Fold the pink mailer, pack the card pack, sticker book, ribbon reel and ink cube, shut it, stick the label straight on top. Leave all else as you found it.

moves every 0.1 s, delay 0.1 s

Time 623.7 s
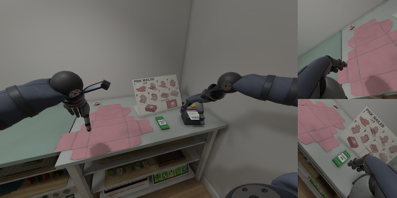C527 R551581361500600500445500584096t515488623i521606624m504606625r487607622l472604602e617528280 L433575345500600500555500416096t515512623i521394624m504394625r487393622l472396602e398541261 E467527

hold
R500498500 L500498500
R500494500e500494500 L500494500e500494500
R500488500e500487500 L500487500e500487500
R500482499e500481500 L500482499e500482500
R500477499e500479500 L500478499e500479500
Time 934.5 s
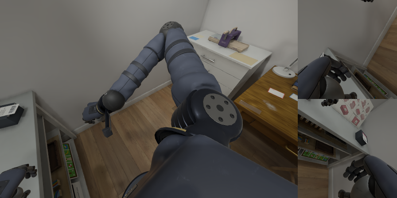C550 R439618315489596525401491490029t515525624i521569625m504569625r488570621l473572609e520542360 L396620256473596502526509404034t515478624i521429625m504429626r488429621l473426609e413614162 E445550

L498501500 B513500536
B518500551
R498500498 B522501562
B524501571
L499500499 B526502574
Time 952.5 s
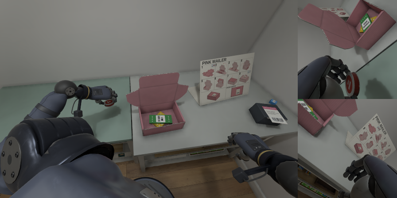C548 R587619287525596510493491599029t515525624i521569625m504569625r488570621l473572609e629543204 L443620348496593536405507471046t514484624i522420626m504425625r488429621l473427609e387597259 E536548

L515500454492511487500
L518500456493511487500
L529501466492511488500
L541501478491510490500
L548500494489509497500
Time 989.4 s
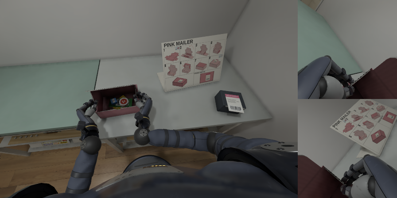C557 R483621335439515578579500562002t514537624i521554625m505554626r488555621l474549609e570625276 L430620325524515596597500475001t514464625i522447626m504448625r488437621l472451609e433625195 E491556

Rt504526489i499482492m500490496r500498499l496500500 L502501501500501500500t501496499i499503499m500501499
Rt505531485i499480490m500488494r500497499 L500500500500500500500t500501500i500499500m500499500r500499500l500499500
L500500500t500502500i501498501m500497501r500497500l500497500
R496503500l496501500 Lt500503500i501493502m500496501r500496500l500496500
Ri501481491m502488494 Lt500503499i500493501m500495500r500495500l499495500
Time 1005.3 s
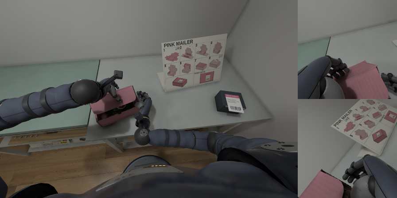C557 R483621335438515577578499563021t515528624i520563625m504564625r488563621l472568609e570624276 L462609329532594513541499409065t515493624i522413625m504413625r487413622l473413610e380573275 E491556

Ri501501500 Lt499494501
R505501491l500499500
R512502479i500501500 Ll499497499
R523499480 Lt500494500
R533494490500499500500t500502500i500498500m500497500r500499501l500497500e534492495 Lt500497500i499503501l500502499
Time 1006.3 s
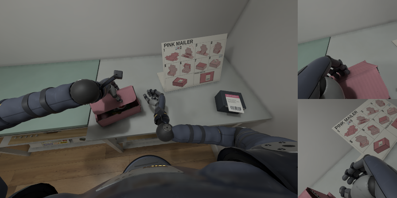C557 R498618336427526564565495576011t516533624i521560625m504559625r488560622l473561609e593615277 L462609329532594512541498409062t515493625i521419626m504414625r487413621l473418609e380573275 E491556

R501497526496484490500t500501500i500499500m500499500e522469522 Lt500495500i500501500
R497498526496484490500t500509497i500495499m500497499e516470522 Lt500497500i500500499
R494499525496484490500t500502500i500499500m500499500e510472522 Lt500498500i500499500m500502500
R490500525496484490500t500508498i500496499m500497499e505473523
R488501525496485490500t499497501i500501500m500501500e500473525 Lt499498500i500498500m500501500
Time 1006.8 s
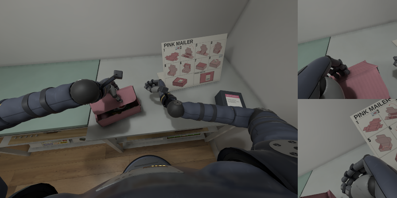C557 R495617350418546534534491594000t516541623i521555625m504555625r488556622l473558609e604596292 L462609329532594513541498409063t515494625i521418626m504414625r487413621l472419609e380573275 E491556

R487501525496485490500 Lt499499500
R487502524495484489500i500501501
R486502524495484489500
R485501524496484490500 Lt499497500
R483503523496484490500 Li500501500
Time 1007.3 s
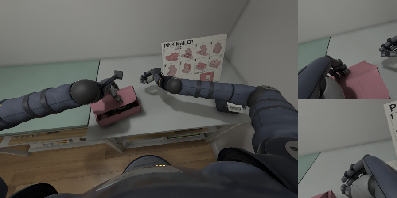C557 R489619361422562509507495600003t515538624i521556626m504556625r488556622l473558609e601583304 L462609329532594512541498409064t515495625i521417625m504414625r487413621l472419609e380574275 E491556

R481504520495484490500
R477507517495484490500e466452533
R473510513496484490500
R469513507497486490500 Lt500498500i500499500
R467516501497488491500e446471519
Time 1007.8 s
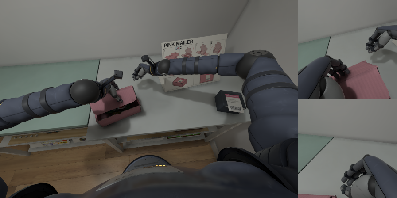C557 R477623369436574482476504597003t515538624i521556626m504556625r488556622l473558609e584561321 L462609329532594512541498409064t515495625i521418625m504414625r487413621l472419609e380573275 E491556

R465519497497489492500e449487512
R461522493497488491500e451510507 Lt500498500
R460525488496487491500e456527502
R470523484496488493500e467524499
R483517484498492495500e481515498
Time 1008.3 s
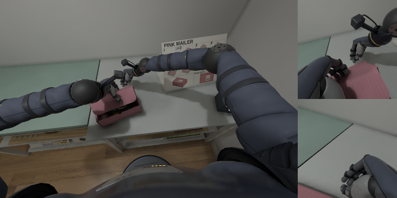C557 R457635365454581463456515589003t515538624i521556626m504556625r488556622l473558609e557559327 L462609329532594512541498409065t515496624i521417625m504415625r487414621l472419609e380573275 E491556

R493508490500496498500e493507499
Re498501500
hold
hold
R501501496t500499501 L499502501501499500500
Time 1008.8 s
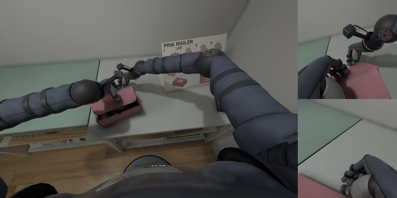C557 R454638361459582460452517586003t515538624i521556626m504556625r488556622l473558609e552563326 L462609329532594512541498409065t516496624i521417625m504415625r487414621l472419609e380574275 E491556

R501501494500499499500 L499504502502499501500
R501501494t501498501 L498508504503499502500
Rt501496501 L498511504505500502500
R500501498 L499514502507500503500
Rt501494502 L500517500509499505500t500495500i500497500m500499500r500499500l500493500
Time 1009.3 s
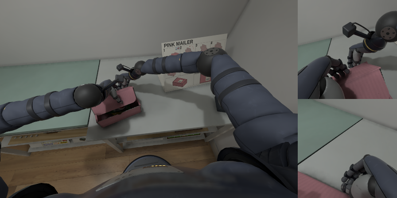C557 R455638360460582460451518585000t515541624i521556626m504556625r488556622l473558609e553562326 L462613330530594518541504409066t515497624i521417625m504415625r487414621l472419609e380575274 E491556

L501517499511499505500t499494500
Rt501493502 L501515498511500504500t499493500
Rt501494501 L501510498507500503500t499493501m500499500
Rt501494501 Lt499493501
Lt499493501
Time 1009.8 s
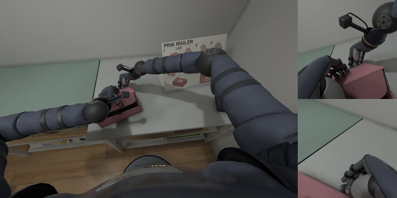C557 R455638360460582460451518585002t515539625i521556626m504556625r488556622l473558609e553562327 L462619330523592531541520411066t515495624i521414625m504414625r487413621l472412609e382582272 E491556

Lt499493500
Lr500501500
hold
Rt500494500
L500503499502500501500e500499501
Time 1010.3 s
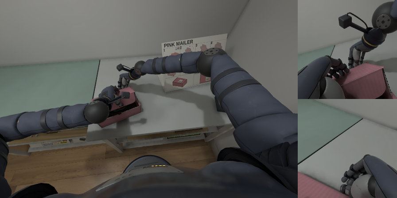C557 R455638360460582460451518585003t515538625i521556626m504556625r488556622l473558609e553562326 L462619330523592532541520411063t515492625i521414625m504413625r487413621l472412609e382582272 E491556

R500501496 L501507495506500503500
R500500495 L503511491510500505500
R500500496t501496501 L504513491512500505500r500501501
L504512492511500505500t500496500m500501500
L504507491506500503500t500497500r500502501
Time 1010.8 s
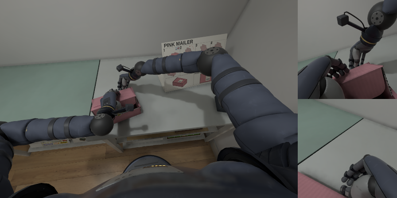C557 R455638359460582460451518585005t515536624i521556626m504556625r488556622l473558609e553562327 L463623327517588545539536415063t515491624i521414625m504413625r487412622l472412609e384586272 E491556

R500501499t501498501 L505503490501500500500r500503500
L505502491493500496500t500498500m500503500r501505500
Rt500503500 L505503493486500493500e498494503
Rt500504500 L503505496484500493500m500505500r500507500
L502507498484500493500m500506499
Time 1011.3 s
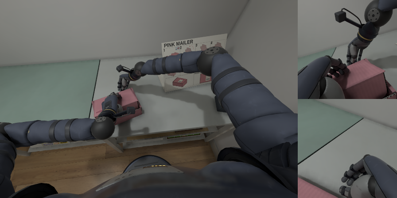C557 R455638358460582460451518585005t516536625i521556626m504556625r488556622l473558609e553561327 L465625322522591534540524412067t515494624i521414625m504410626r488410622l472412609e385587272 E491556

L501508499484500492500m500507499r500508500
Rt499501499 L500507500484500492500r500509499
L500506501486500493500t501494500r500510499
L500506501489500495500t501497500m500499500r499508500
L500504500494500497500t500502500m500497501
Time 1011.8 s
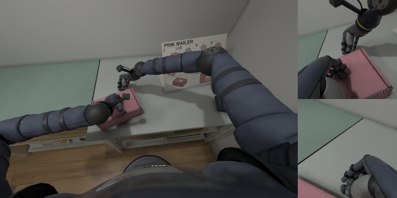C557 R455638358460582460451518585003t515538624i521556626m504556625r488556622l473558609e553561327 L465628321532594511542497409059t515489624i521414625m504417625r488417621l472412609e382584271 E491556

Lt500503500
Lt500503500r499501501
hold
R502494502501500500500t500494500i500506499m500506500r500506500l500506500 L497499499498501500500t500506500i500495500m500495500r498496501l500496499
R510477507503501499500t500486500i500514500m500513500r500514500l499511500 L487487498495506502500t500508500i500492500m500492500r498493501l500495499e488480497
R519462509506503499500l499511500 L478478498493511504500t500507500r498491500e480469492
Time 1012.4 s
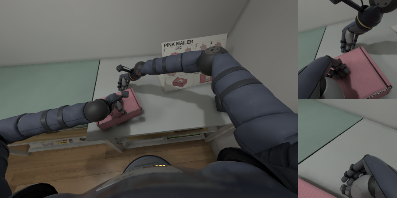C557 R455637359460583461451517586005t515537624i521557625m504557625r488558622l473560609e553560327 L465627321532594509541494409066t515494624i521413625m504413626r488417622l472410609e382583271 E491556

R528462503509505498500l500508500 L476481498494514504500r500491500l500497499e478470485
R535469493511506497500i500502500e529455496 L476489498495516504500r501495500
R540477487511506497500m500501500e548485492 L474493498498516505500l500498499
R545484485511507498500 L472495498501516505500
R549492484512507498500 L472496498503517506500
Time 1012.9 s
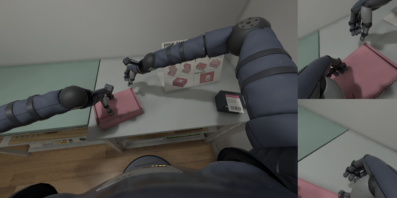C557 R472620359461590479460504591030t515524624i521569626m504569625r488570622l472572609e570542326 L452620320524597493517488402079t515501624i521406625m504406626r487405622l472405607e371569263 E491556

R550499482512507498500 L470497498504517508500
R550502480511507498500e549516478 L469497497504517509500
R550503480510506498500e546512476 L469496496504516509500
R550505480510506497500 L470496496503516509500
R551506480510506497500 L471497497501516508500
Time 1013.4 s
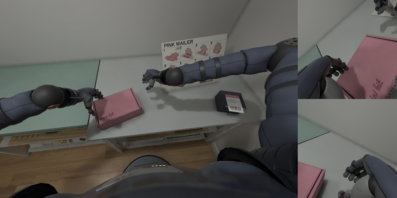C557 R498618350462593504472484595030t515524624i521569625m504569625r488570622l472572609e599549314 L434618318508600494487495401079t515501624i521406625m504406626r487405622l473407608e364561247 E491556

R551504481508503500500 L481498499500511506500
R551505482506498502500e547506449 L492499499500505502500
R551505483507496505500e546505439
R550505482511497508500e541506433
R546505482513499507500e529506438 L501500500
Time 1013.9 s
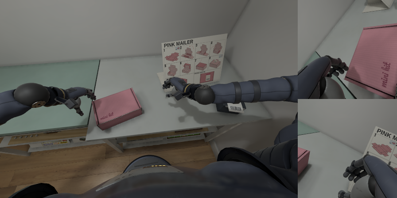C557 R526620340461590520475468591030t515524624i521569625m504569625r488570622l472572609e623555289 L425617317499600494471494405079t515501624i521406625m504406626r487405622l473407608e362558240 E491556

R540505483514502504500
R538504484515506502500
R539503484516508500500
R542503482514510497500
R545504481512512496500
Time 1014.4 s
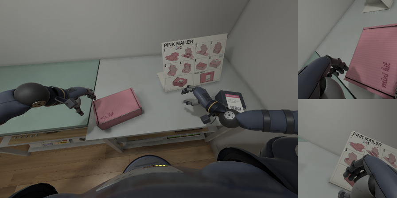C557 R549622332458578546483443581030t515524624i521569625m504569625r488570622l472572609e634554263 L426617318499600494471494405079t515501624i521406625m504406626r487405622l473407608e362558240 E491556

R547504481510513495500
R548504482508513493500
R548504482506513493500
R548504482504514493500
R549504482506512494500
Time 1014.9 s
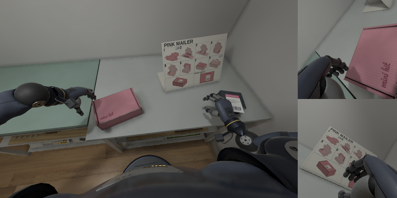C557 R575624322479572567494431572030t515524624i521569625m504569625r488570622l472572609e636548251 L426617318499600494471494405079t515501624i521406625m504406626r487405622l473407608e362558241 E491556

R549504482509509496500
R550505482510507497500e499497505
R549506482511506498500e500501512
R543513480512507498500e498518522
R533521477514508497500
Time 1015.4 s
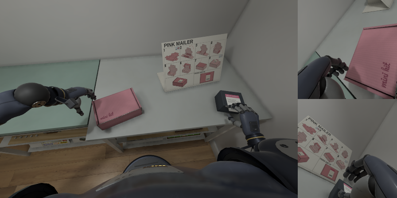C557 R603626312496561579500421561030t515524624i521569625m504569625r488570622l472572609e636545250 L426617318499600494471494405079t515501624i521406625m504406626r487405622l473407608e362558241 E491556

R519520482511507497500
R507510493
hold
hold
hold
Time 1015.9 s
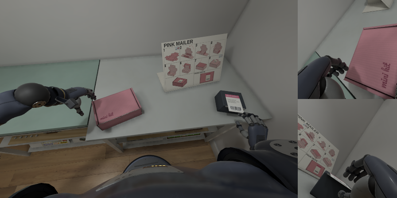C557 R613632305505548587502412548030t515524624i521569625m504569625r488570622l472572609e635557259 L426617317499600494471494405079t515501624i521406625m504406626r487405622l473407608e362558240 E491556

hold
R500501500
R500501501
hold
hold
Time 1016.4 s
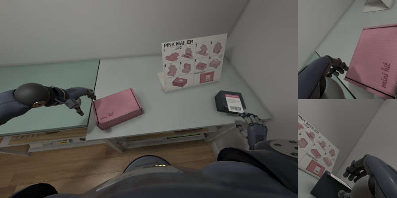C557 R613632305505549587502413549030t515524624i521569625m504569625r488570622l472572609e635557259 L426617318499600494471494405079t515501624i521406625m504406626r487405622l473407608e362558241 E491556

R500500502
R502502516503500500500
R505504529506500500500
R505503530505500500500
R504502522
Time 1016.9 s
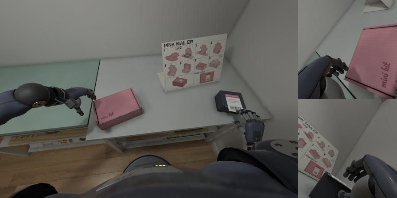C557 R614633312505545589502411545030t515524624i521569625m504569625r488570622l472572609e634559262 L426617318499600494471494405079t515501624i521406625m504406626r487405622l473407608e362558241 E491556

R502500511501500500500
hold
R500500500
Rt500504500i500495500m500496500r500495499l500496500
Rr500494499l500495500
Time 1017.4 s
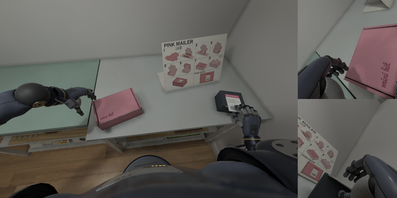C557 R615633318505542590502409542030t515524624i521569625m504569625r488570622l472572609e634561263 L426617318499600494471494405079t515501624i521406625m504406626r487405622l473407608e362558241 E491556

Rt500504500i500494500m500495500r500494500l500495500
Rt500504500i500494500m500495500r500496500l500495500
Ri500494500m500495500r500495500l500495500
Rt500503500i500494500m500495500r500495500l500494500
Rt500503500i500494500m500495500r500495500l500494500
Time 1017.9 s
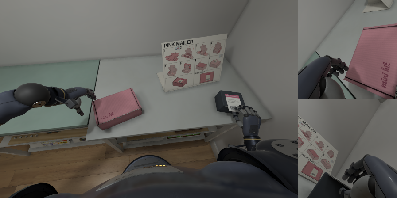C557 R615633318505543590502409542016t515530624i521560626m504562625r488562621l472564609e634561263 L426617318499600494471494405079t515501624i521406625m504406626r487405622l473407608e362558241 E491556

Rt500504500i500494499m500495500r500495500l500494500
Rt500504500i500494499m500495500r500495500l500494500
Rt500504500m500495500r500495500l500494500
Rt500504500i500500499m500495500r500495500
Rt500504500i500501500m500499500r500497500
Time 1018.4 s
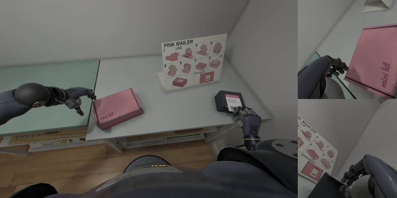C557 R615633318505542590502409542004t515535624i521553626m504554625r488554622l472555610e634561263 L426617318499600494471494405079t515501624i521406625m504406626r487405622l473407608e362558241 E491556

Rt500504500
Rt500502499m500498499l500497500
Rt500506498i500497499m501496499r500498499
Rt501509497i499494498m501495498
Rt501511497
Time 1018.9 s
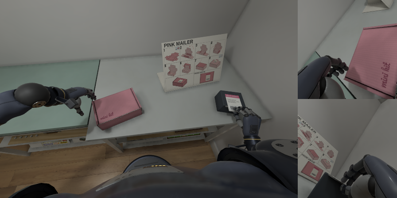C557 R615633318505542590502409542001t515538624i521554625m504554626r488552622l472551610e634561263 L426617318499600494471494405079t515501624i521406625m504406626r487405622l473407608e362558241 E491556

R500500500m500494498l500499500
R500497500r500498499
R500492500i500495498
R499484497
R498476494t501509497i500494498m501494497r501498499
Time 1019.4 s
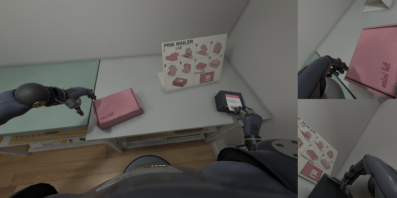C557 R615632318505543590502410543000t515540624i520553625m504552626r487551621l472549610e634559262 L426617318499600494471494405079t515501624i521406625m504406626r487405622l473407608e362558241 E491556

R494464490
R488456490501499500500
R473464494500497500500
R459478499500495500500
R451490503501494500500
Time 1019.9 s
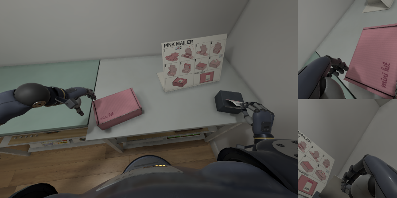C557 R609614315504543590502410543000t516541624i521552625m505551626r488549621l472549610e636544250 L426617318499600494471494405079t515501624i521406625m504406626r487405622l473407608e362558241 E491556

R449497505501493500500
R448500505501493500500
R448500504501493500500
R448500503503492501500
R448501504504491501500
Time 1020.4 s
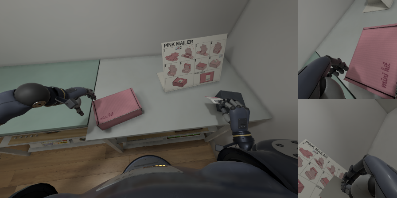C557 R580611316493542591496409541000t516541624i521552625m505551626r488549621l472549610e635553258 L426617318499600494471494405079t515501624i521406625m504406626r487405622l473407608e362558241 E491556

R448501504505492501500
R448501504504493501500
R448500504503493501500
R448500504502494501500
R448500504501495501500e475534528
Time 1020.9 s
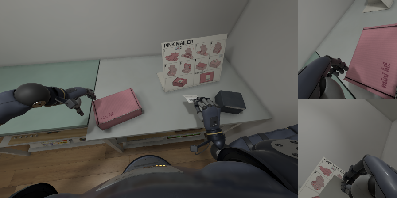C557 R551611319480534592493406534000t516541624i521552625m505551626r488549621l472549610e628572272 L426617318499600494471494405079t515501624i521406625m504406626r487405622l473407608e362558241 E491556

R447500504500495500500e472532528
R447499504499494499500e470529526
R448499504497494499500e469526524
R448499504496494499500e467524523 L500500500
R448498504495494498500e465521522
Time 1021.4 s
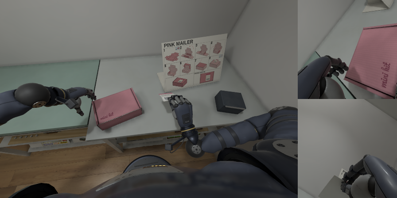C557 R522611321471535589489406534000t516541624i521552625m505551626r488549621l472549610e613590287 L426617318499600494471494405079t515501624i521406625m504406626r487405622l473407608e362558241 E491556

R448498504496494498500e464519521
R448499504496493498500e462516520
R448499504498493499500e461514519
R448499504499493500500e459512517
R448500504500493500500e459510514
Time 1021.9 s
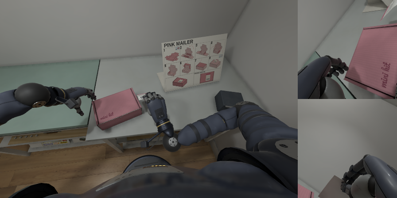C557 R493610323462542583482409538000t516541624i521552625m505551626r488549621l472549609e592600298 L426617318499600494471494405079t515501624i521406625m504406626r487405622l473407608e362558241 E491556

R448499504500494500500e459508513
R448500504500494500500e458506511
R452500504500494500500e462504509
R471500502
R491500501
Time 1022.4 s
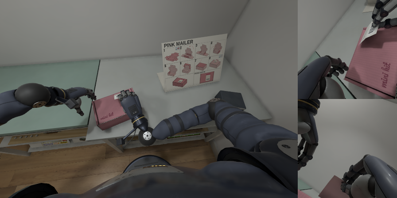C557 R464610325453542578478409536000t516541624i521552625m505551626r488549621l472549609e569604305 L426617318499600494471494405079t515501624i521406625m504406626r487405622l473407608e362558241 E491556

R501500500499499500500
hold
hold
hold
hold
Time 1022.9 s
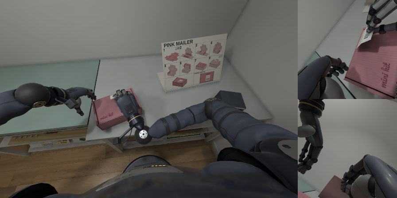C557 R462610326452543577477410536000t516541624i521552625m505551626r488549621l472549610e567604305 L426617318499600494471494405079t515501624i521406625m504406626r487405622l473407608e362558241 E491556

hold
R501499499
hold
hold
hold
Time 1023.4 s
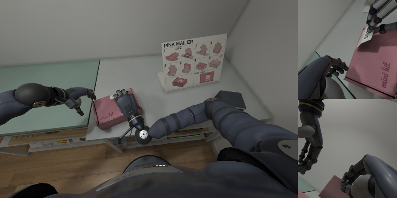C557 R462610325452543577477410536000t516541624i521552625m505551626r488549621l472549609e567604305 L426617318499600494471494405079t515501624i521406625m504406626r487405622l473407608e362558241 E491556

R499509502
R499518503
R500521499
R502519494e500505495
R504518491e500505495
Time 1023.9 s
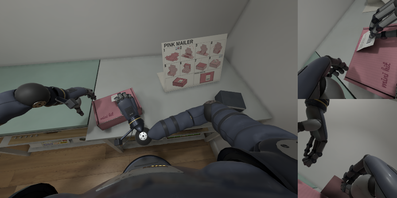C557 R462617325452543577477410536000t516541624i521552625m505551626r488549621l472549609e567606303 L426617318499600494471494405079t515501624i521406625m504406626r487405622l473407608e362558241 E491556

R505516491e501506494
R505515492501500501500e501506493
R504514492502500501500
R503511493503500501500
R502509495503500502500
